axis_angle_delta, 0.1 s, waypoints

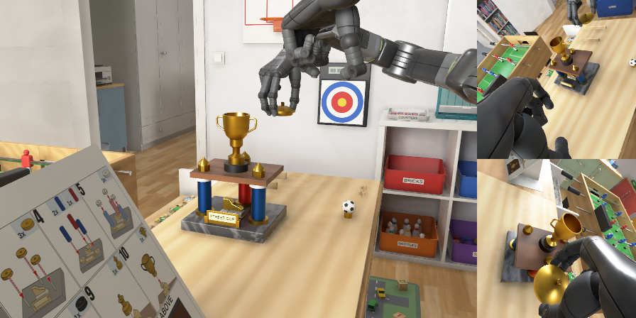R 450 -389 987, 0 0 -100, 78 63 0, 53, tips 14 11 124, 24 79 126, 6 79 125, -10 43 56, -22 42 51. L 449 24 1079, -12 -6 -99, -50 87 0, 28, tips 16 -17 107, 16 -76 108, 6 -44 74, -10 -40 66, -21 -39 60. Base. Camera 596 604 1125, -4 -97 -25, -100 5 0

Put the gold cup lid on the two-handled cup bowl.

right position: 7.3 6.7 4.0; rotation: 0.01 -0.04 -1.00 2.1; gripper: 3.9; thumb: 0.2 1.8 -0.2; index: -0.1 -1.0 -0.1; middle: 0.0 -0.9 -0.2; ring: 0.0 0.0 0.0; little: 0.1 0.0 0.0
left position: -0.1 0.0 0.0; rotation: -0.71 0.17 -0.68 0.8; gripper: 2.7; thumb: 0.0 0.1 0.0; index: 0.0 0.0 0.0; middle: 0.0 0.0 0.0; ring: 0.0 0.0 0.0; little: 0.0 0.0 0.0
base: 0.0 0.0 0.0
